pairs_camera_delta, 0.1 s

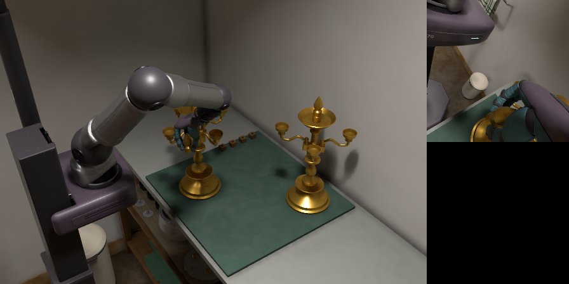R -84 14 1589, 3 81 59, -88 -26 40, 20, tips 16 26 124, 24 61 126, 6 61 125, -10 43 56, -22 42 51. Base. Camera 1258, -3 -81 -59

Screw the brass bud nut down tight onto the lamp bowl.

position x=+2 y=-78 z=-10 rotation rx=-0.2 ry=-7.3 rz=-5.3 grip=-15 thumb thumb_x=+1 thumb_y=+13 thumb_z=-3 index index_x=-2 index_y=-7 index_z=-2 middle middle_x=+0 middle_y=-5 middle_z=-2 ring ring_x=+0 ring_y=+0 ring_z=+0 little little_x=+1 little_y=+0 little_z=+0 | base forward=+0 left=+0 turn_left=+0.0
